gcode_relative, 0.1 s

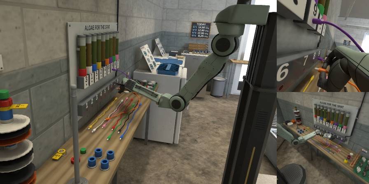R 730 -363 880, 51 -42 -75, 2 -87 49, 1, tips 22 42 128, 25 70 130, 8 54 76, -14 52 67. Camera 252 1183 1400, 20 -93 -31, -97 -23 5

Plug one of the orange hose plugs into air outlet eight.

G91 G1 X2.3 Y-12.1 Z-1.1 A0.1 B-0.1 C-1.4 S0.3
